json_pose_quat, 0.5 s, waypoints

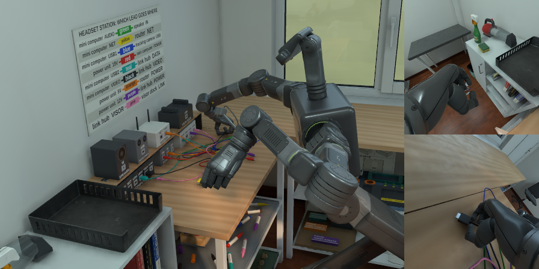R 368 -658 2, 1 -4 -100, -97 -24 0, 2, tips 18 34 105, 19 59 106, 7 43 73, -10 40 65, -21 39 59. L 400 334 268, 35 -22 -91, -53 -85 0, 7, tips 17 -31 107, 18 -62 108, 6 -43 74, -10 -40 66, -22 -39 60. Base. Camera 331 1512 907, 6 -92 -38, -100 -5 -6
{"right": {"position": [0.368, -0.658, 0.002], "rotation": [0.013, 0.788, -0.616, 0.019], "gripper": 0.002, "thumb": [0.018, 0.034, 0.105], "index": [0.019, 0.059, 0.106], "middle": [0.007, 0.043, 0.073], "ring": [-0.010, 0.040, 0.065], "little": [-0.021, 0.039, 0.059]}, "left": {"position": [0.400, 0.334, 0.268], "rotation": [0.058, 0.941, -0.267, 0.202], "gripper": 0.007, "thumb": [0.017, -0.031, 0.107], "index": [0.018, -0.062, 0.108], "middle": [0.006, -0.043, 0.074], "ring": [-0.010, -0.040, 0.066], "little": [-0.022, -0.039, 0.060]}, "base": [0.000, 0.000, 0.000]}

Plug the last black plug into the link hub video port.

{"right": {"position": [0.370, -0.658, 0.003], "rotation": [0.001, 0.782, -0.623, 0.000], "gripper": 0.006, "thumb": [0.018, 0.033, 0.106], "index": [0.018, 0.061, 0.108], "middle": [0.007, 0.043, 0.074], "ring": [-0.010, 0.040, 0.066]}, "left": {"rotation": [0.059, 0.941, -0.267, 0.202], "gripper": 0.006, "index": [0.017, -0.063, 0.107], "middle": [0.006, -0.044, 0.074], "ring": [-0.010, -0.040, 0.067]}}
